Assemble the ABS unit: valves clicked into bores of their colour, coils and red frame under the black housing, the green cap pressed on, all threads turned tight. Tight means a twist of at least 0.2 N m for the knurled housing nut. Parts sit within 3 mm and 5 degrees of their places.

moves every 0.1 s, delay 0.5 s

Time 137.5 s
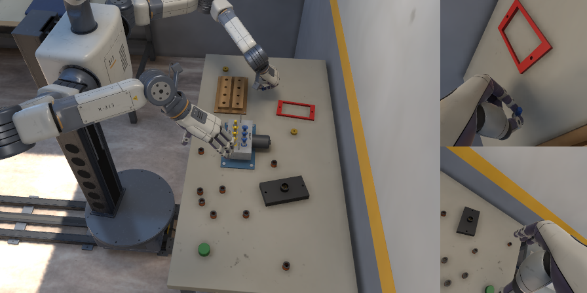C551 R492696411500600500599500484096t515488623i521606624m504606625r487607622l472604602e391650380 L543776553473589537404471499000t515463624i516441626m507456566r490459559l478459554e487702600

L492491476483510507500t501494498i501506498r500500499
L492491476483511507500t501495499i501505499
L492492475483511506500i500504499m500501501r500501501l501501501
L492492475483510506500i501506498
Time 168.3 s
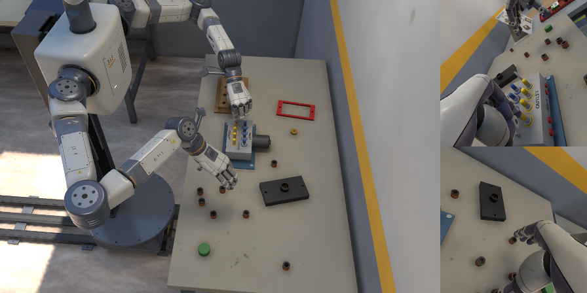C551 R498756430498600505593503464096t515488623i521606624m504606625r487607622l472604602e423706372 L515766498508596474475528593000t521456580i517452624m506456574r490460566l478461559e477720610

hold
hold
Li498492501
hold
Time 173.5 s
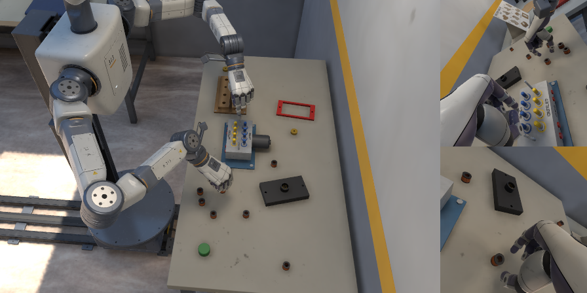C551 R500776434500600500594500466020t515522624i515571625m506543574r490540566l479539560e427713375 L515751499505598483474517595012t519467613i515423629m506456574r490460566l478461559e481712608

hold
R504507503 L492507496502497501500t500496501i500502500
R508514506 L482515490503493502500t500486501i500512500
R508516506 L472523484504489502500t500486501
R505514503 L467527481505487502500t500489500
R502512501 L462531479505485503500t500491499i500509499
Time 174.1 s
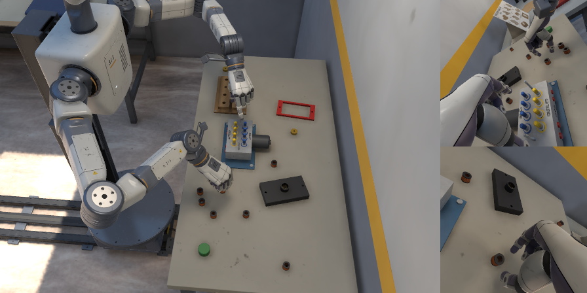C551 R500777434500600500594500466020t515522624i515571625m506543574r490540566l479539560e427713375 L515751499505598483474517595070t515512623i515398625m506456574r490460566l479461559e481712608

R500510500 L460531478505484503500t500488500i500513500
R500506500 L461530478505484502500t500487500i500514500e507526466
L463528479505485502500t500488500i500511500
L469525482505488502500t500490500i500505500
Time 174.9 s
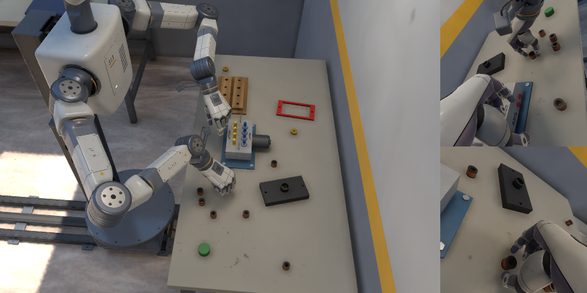C551 R502784436500600500594500466020t515522624i515571625m506543574r490540566l479539560e430717378 L494769488502600495447505584034t515488624i515422625m506456574r490460566l479461559e485724594

Lt500497500i500499500m500500501r500500501l500500501
Lt500497499i500504499m500500499r500500501
Lt500499500i499500500m500500501
Rt500504500i499495500 L500501499i500499500
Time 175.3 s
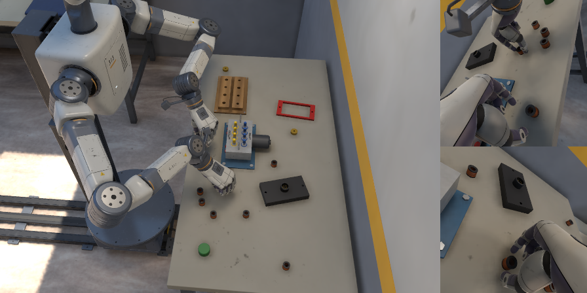C551 R502785436500600500594500466020t515522624i515571625m506543574r490540566l479539560e430717378 L484776482500600500435500576026t515482624i515427625m506456574r490460566l478461559e485732583

L499507495
R500500500501500500500t500504500i500494500 L498513490
Rt500504500i500494500 L498516489
R500500499500500500500i501494500 L499514492
R500500500499500500500t500503500i501494500 L499512496
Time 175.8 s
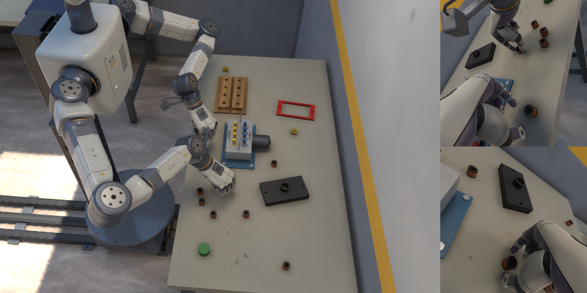C551 R502785436500600500594500467020t515522624i515571625m506543574r490540566l479539560e430717378 L484777482500600500435500576018t515477624i515431625m506457574r490460566l478461560e485732583

Rt500501501 L500510499
Rt500503499i500495498l500500499
R500500500t501505499m500500497r500500497l500500497 L500503501
R500496500t501506498
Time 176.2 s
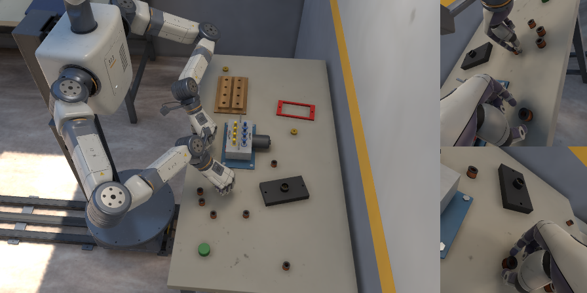C551 R502785436500600501594500467012t515527624i515565626m506543574r490540566l479539560e430717378 L483781479500600500435500576020t515478624i515428625m506457575r490460566l478461560e485735580

R500491500t501508498i501494499m500500497r500500497
R500483500500501500500m500500497r500500497l500500498
R500475500500502500500i501492499m500500497r500500497l500500498 L500500500
R501463502500504500500i501492498m500500497l500500498e505484499
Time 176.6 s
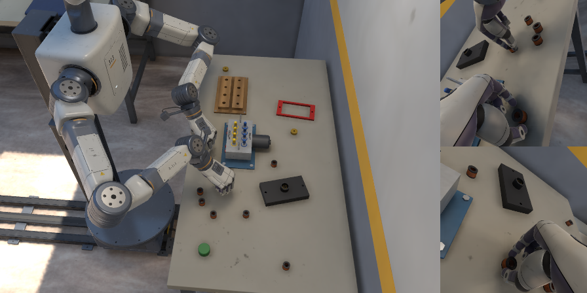C551 R502785436500600500594500467010t515527625i516561626m506543574r490540566l479539560e430717378 L483785478500600500435500576020t515478624i515428625m506457575r490460566l478461560e484737579

R503454506500505500500t500507499m500500497r500501498l500501498e511481502
R509456520500506500500t500508498i501492497m500500497e525486511
R516465534500507500500t501510498i502491497m500500497r500501498l500501498e540492523
R523476546500507501500t501511497i501490497r499501498l500501498
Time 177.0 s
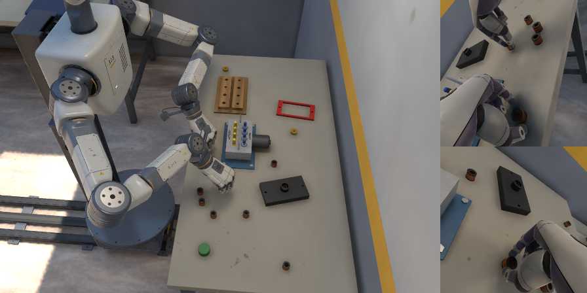C551 R502781436500600500594500466008t515529624i516561626m506544570r490540562l479539556e430716378 L483785478500600500435500576020t515478624i515428625m506457575r490460566l478461560e484737579

R526483550499506501500m500501498r499501498
R526488552499506500500i501490497m500501498r500501498l500501498
R525488552500506500500i502489496r500501498e544499549
R524491551500506500500e539497550
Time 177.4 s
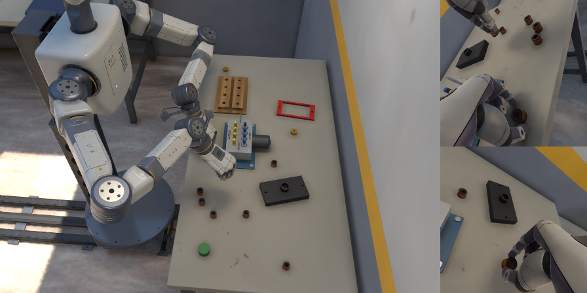C551 R504765438501600500592500460009t515528624i516560626m507544567r490541560l479540554e434710379 L483785478500600500435500576020t515478624i515428625m506457575r490460566l478461560e484737579

R522497547500506500500t501511497r500501499e532499548
R515512532500505500500t501512497e519507534
R507523514500504499500e507512517
R501520501i502488496
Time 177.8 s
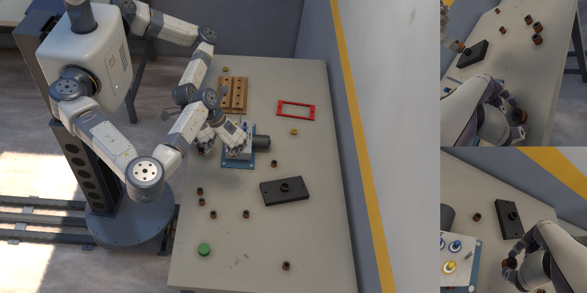C551 R513757458500600500588500452008t515529624i515560626m507545564r490542557l478541552e454710395 L483785478500600500435500576020t515478624i515428625m506457575r490460566l478461560e484737579

R499509498
hold
R500500501
hold
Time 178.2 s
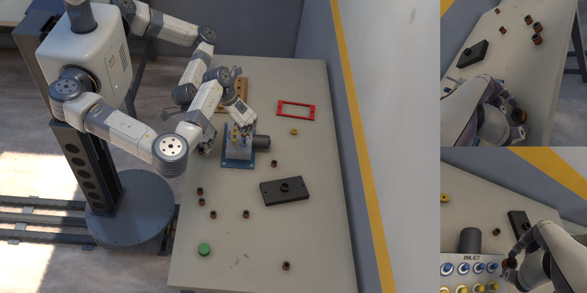C551 R522756476499600500584500445008t515529624i516560625m507545563r490543556l478542551e467710413 L483785478500600500435500576020t515478624i515428625m506457575r490460566l478461560e484737579

hold
hold
L500499499
hold
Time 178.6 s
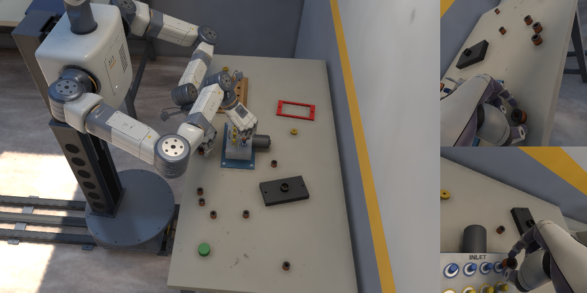C551 R522762476500600500583500444008t515529624i516560625m507545563r490543556l478542551e467713414 L483785478500600500435500576020t515478624i515428625m506457575r490460566l478461560e484737579

hold
hold
R500503500t502512497
R501506500
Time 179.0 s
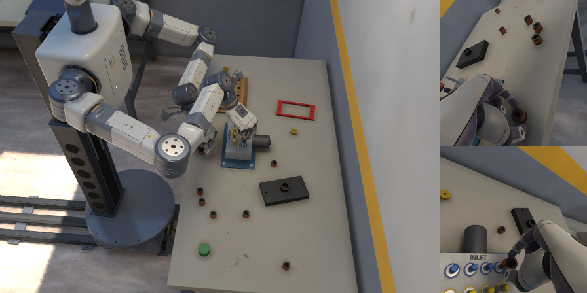C551 R522762476500600500583500444008t515529624i516560625m507545563r490543556l478542551e467713414 L483785478500600500435500576020t515478624i515428625m506457575r490460566l478461560e484737579

R501510500
R500511500
R499512500
R500511500
R500510500
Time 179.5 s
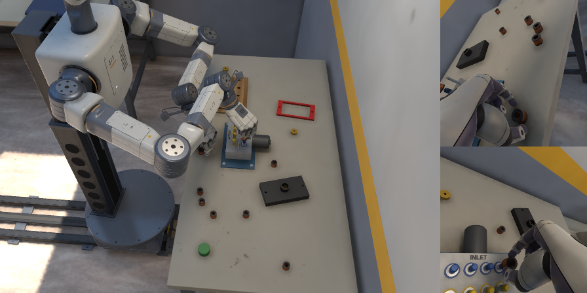C551 R522762476500600500583500444008t515529624i516560625m507545563r490543556l478542551e467713414 L483785478500600500435500576020t515478624i515428625m506457575r490460566l478461560e484737579

R500508501
R500505501
hold
hold
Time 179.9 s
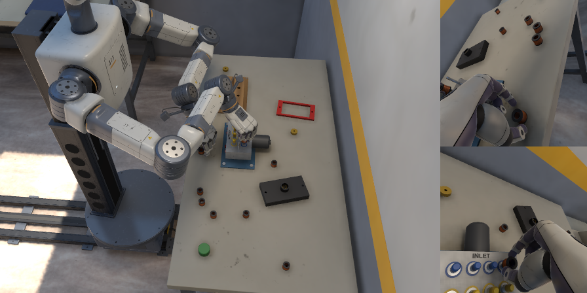C551 R522766476500600500583500444008t516529624i516560626m507545563r490543556l478542551e467715414 L483785478500600500435500576020t515478624i515428625m506457575r490460566l478461560e484737579

hold
hold
R500499500t502509498i501491498 Lt500495500i500504500
R500498500t500503499i500497499 L500500500501500499500
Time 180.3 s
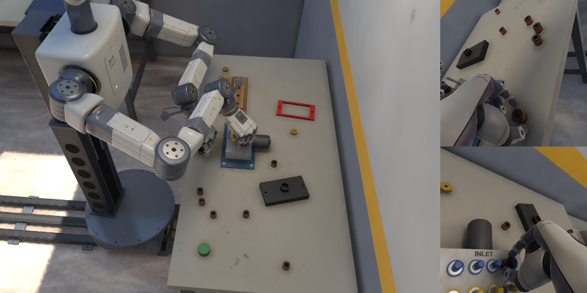C551 R522769476500600500583500444008t515529624i516560626m507545563r490543556l478542551e466717415 L483785478500600500435500576020t515478624i515428625m506457575r490460566l478461560e484737579

R500492500t500499500i500501500 Lt500495500
R500486500t500497500i500503499 L500500500500500500500t500496500i500504500
R500480500500496500500t500495500i500504500 L500500501499500501500t500496500
R501478499500491500500t500496500i500503500e498484489 Lt500496500i500504500
R506482496500485500500t500499500i500504500m500498503r500499504l500499503 Lt500496500i500504500
R512489492500482500500t500502500i499503500m500498505 L500499499t500496500i500504500
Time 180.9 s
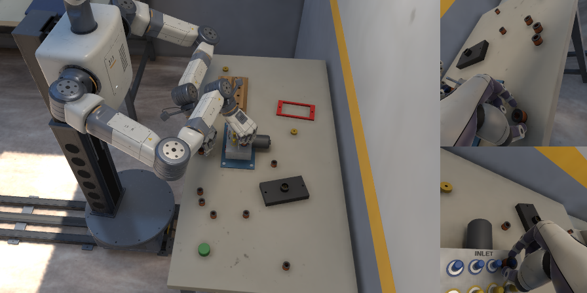C551 R522769476500600500583500444009t516529624i516561626m507545563r490543556l478542551e466717414 L483785478500600500435500576016t515474624i516431625m506457575r490460566l478461560e484737579

R520499488500480500500t500502500m500499508r500498507l501498506 L500496499t500498499i500502499
R524505485500480500500l500499503 L500492499t500494498i500506498m500500498r500500498l501500498
R526509484500480500500m500500504r500500503l500500503 L500486500500499500500t501489497i501510497m500500497r500500497
R526510484500480500500m500500502r500500502l500500502 L501479501l501499497e506488498
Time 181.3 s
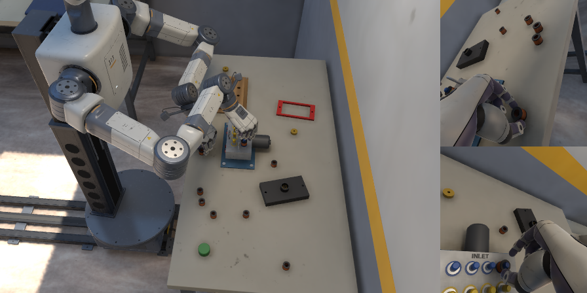C551 R522762476500600500586500448015t515525624i516564626m507545563r490543556l478542551e466713413 L483785478500600500435500576009t515470624i516434625m506457575r490460566l478461560e484737579

R526510484501480500500m500500502r500500502 L505469503500498500500t501489497i502510497m500500497r500500497l501500497e509481501
R526510483501480500500 L512463507500498500500i502511497m500500497r500500497l501500497
R526510483500480499500m499501502r500500502l501500501 L525467515500498500500m500500497r500500497l500500498
R525511485500480499500 L536475523500498500500m500500497r500500497l500500498
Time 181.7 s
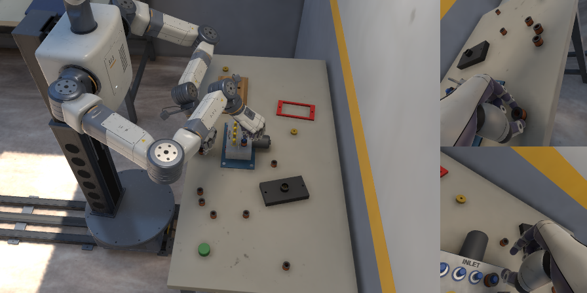C551 R529760472500600500596500472014t515526624i515568626m507543571r490541563l478540556e463710406 L483783478500600500435500576008t515469624i515436625m506456574r490460566l478461560e484736579

R521514488500480500500 L544480528500497500500
R516518491500480500500l500499501 L545482528500497500500m500500497r500499497l500499498
R509523494500481500500e501507503 L545483527500497500500
R503525497500482499500 L542486525m500500497r500499498l500499498
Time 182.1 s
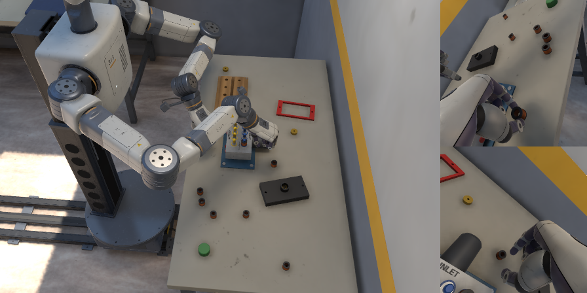C551 R539764466499600500600501500014t515526624i515568626m507543573r490541565l478540558e461710402 L485772479500600500433500575006t515468624i516436625m506456570r490460562l479461556e487730579

R500517500500489499500 L532495519500498500500
R500508500 L521505513500498500500m500499498r499499499l500499499
L509508506
hold
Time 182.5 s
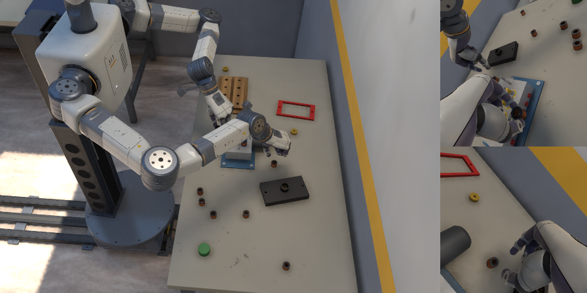C551 R548770461499600500596501527015t515526624i515568626m506544574r490541566l479540559e460712403 L501763489500600500431500572006t515468624i516436625m506456567r490460559l479460554e487722590

L500500500m500499499r500499499l500499499
hold
hold
hold
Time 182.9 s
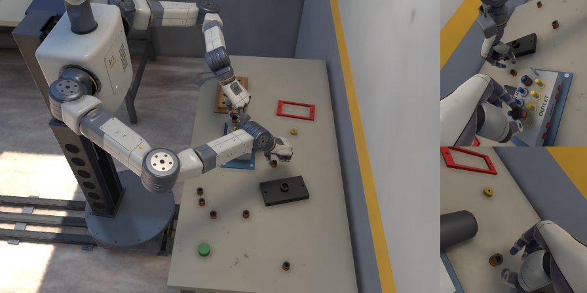C551 R549776460500600500590500543015t515526624i515568626m506544574r490541566l479539560e460715403 L514761497500600500429500570006t515468624i516436625m507456564r490459557l478459552e485719597

R500506506t500496500i500504499 L499502502497500503500e498498505
R501513511 L498505504495500505500
R501516512i500503500 L499508504495500504500
R501513507 L499510502
R500511504 L500512500
R500511501 L499513499
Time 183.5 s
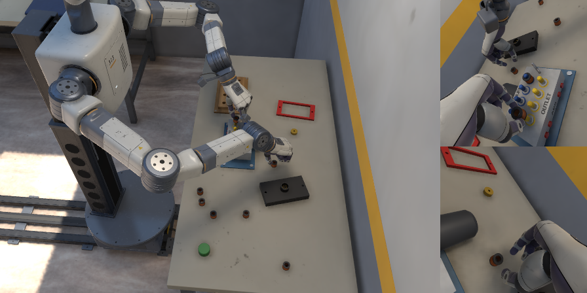C551 R549777460500600500590500543015t515526624i515568626m506544574r490541566l479539560e460715403 L515762498500600500429500570007t515468624i516436625m507454563r490458556l478458551e485720597

R500507500 L499512500
L499508500
L499505500
hold
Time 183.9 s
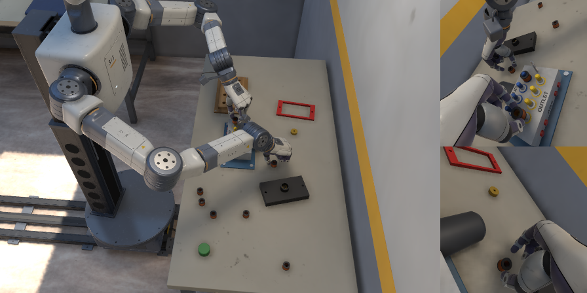C551 R549782464500600500590500543020t515522624i515572625m506544574r490541566l479539560e461718406 L514764499495600494429501570007t515467624i516436625m507454563r490458556l478458551e483721600

hold
hold
hold
hold
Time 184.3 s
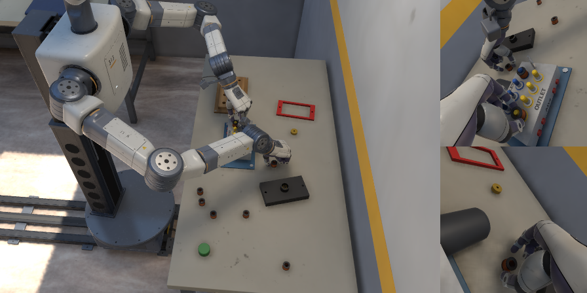C551 R549785464500600500590500543020t515522624i515572625m506544574r490541566l479539560e461719407 L514768499495600494429501570007t515467624i516436625m507454563r490458556l478458551e482723600

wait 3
R500499500501499501500t500505500i500495500 Lt501495499i500506499
L500498500t500501500i500501500
Rt500505500i500495500 L500493500t500502500i500498500
Rt500504500i500494500 L500487500t500504500i501497500
R499500500499500499500t500503500 L500482500501500499500
Rt500503500i500494500 L500479502502501498500t500503500m500500501
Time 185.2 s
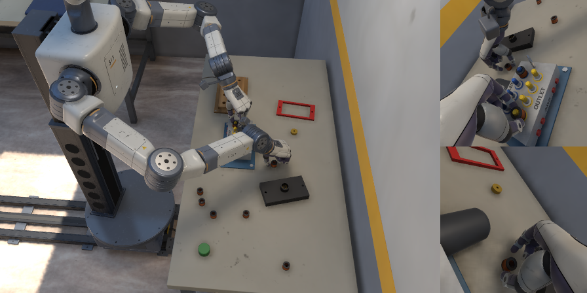C551 R549785464500600500590500543020t515522624i515572625m506544574r490541566l479539560e461719407 L514769498495600494429501570007t515467624i516436625m507454563r490458556l478458551e482723600

Rt500504500i501494500 L502477510505502495500t500503500i499501500m500501505r500502503l500501501
Rt500501500i500497499 L505478522507502493500i499501500m500501506r500502506l500501504
R500496500t500505499i500494498m500500499r500500499l500500499 L508482535508503491500t501502500m500500506r500501505l500502504
R500492500t501510497i501490496m500500497r500500497l501500497 L510487544509503491500m500500503r500500503l501502506e487482529
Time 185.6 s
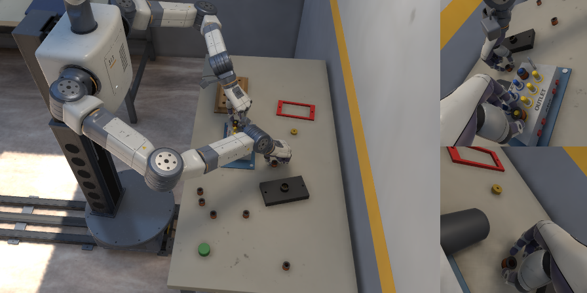C551 R549784464499600501590500543012t515528624i515566626m506544574r490541566l479539560e461719407 L514767498495600494429500570011t514469624i515433626m507454563r490458556l478458551e483722600

R500485501t501511497 L510490548509503491500m500500502r500500502e483482532
R500479500500499500500t501512497i502489497m500500497r500500497l501501497 L509491546509503492500m500500502r500500502l501501504
R499468500500498500500m500500497r500500497l501500497 L509492540508503492500r500500502
R497459501500497501500t501508498i501494498m500500497e499480492 L507494530506502494500m500500502r500500502
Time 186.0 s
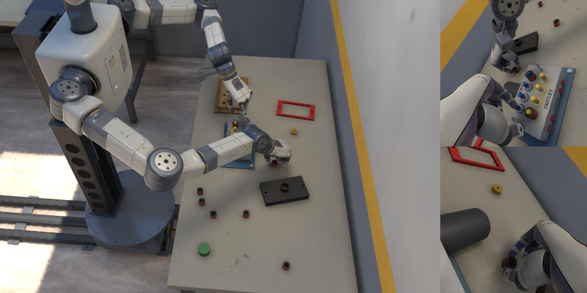C551 R549784464500600500590500543009t515529625i516562626m506544574r490541566l479539560e461719407 L515758502501600500430501572014t514473624i515432626m507456567r490459559l478459552e483717602

R487456505500496500500t500505499i500495499m500500497r500500497l500500498e497477488 L504497517m499500502r500500502
R474460509500495500500m500500497e492479483 L501499506501501499500r500500502
R461470514500495500500r499501498l500501499e488483480 L500500500m500500502
R454480516500495501500t501507498i501493498l500501500
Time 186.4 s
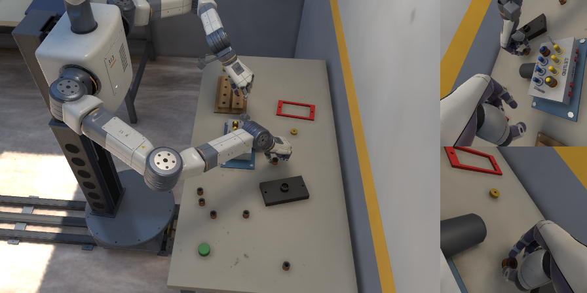C551 R549779464500600500590500544007t515530624i516560625m506544571r490541563l479539557e461717406 L519753521514598512433500575015t515474624i515433626m507456570r490459563l478461558e477710614

R450486518500496501500t501508498i501492498m500500498l500501499 Lm500501501
R450488519501496501500t501509497i501491497r500501498l500501499
R451492518500496501500t502510497i502490497m500500497
R456500516500495501500t502511497i502489496r500501498l500501499
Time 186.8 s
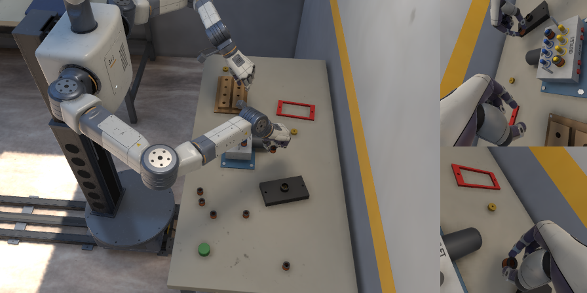C551 R544763466501600500588500548008t515530624i515561626m506544568r491540560l479539554e460709401 L521752529519597517435500576015t515474624i515433626m506456573r490459565l479461559e473708620

R472513511500496501500t502512497r500501498l500501499
R488522505500497501500t501512497m500501499e497508498
R498519501t501511497i501491497l500500499
Rt501507498i501494498
